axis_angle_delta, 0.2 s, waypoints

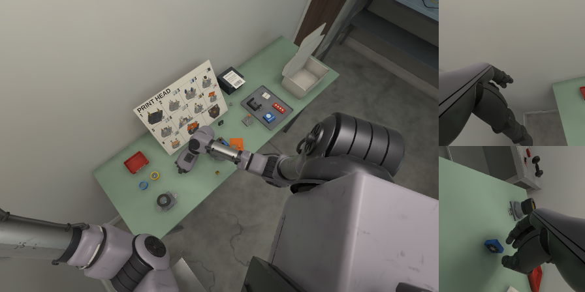R 440 -214 902, 47 3 -88, -7 100 0, 22, tips 15 28 124, 22 65 126, 5 65 125, -11 40 66, -27 38 59. L 606 140 1349, 0 0 -100, -100 0 0, 96, tips 15 12 123, 26 -105 124, 5 -106 125, -16 -106 122, -40 -102 103. Base. Head -66 68. Camera 183 -52 1764, 15 -34 -93, -92 -40 0

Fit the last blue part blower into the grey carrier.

right position: -1.0 -0.1 -1.9; rotation: 0.29 -0.66 0.69 0.6; gripper: 2.4; thumb: 0.0 -0.1 0.0; index: 0.0 0.1 0.0; middle: 0.0 0.1 0.0; ring: 0.0 0.0 0.0; little: 0.0 0.0 0.0
left position: 0.0 0.0 0.0
base: 0.0 0.0 0.0
head: 0.2 0.0
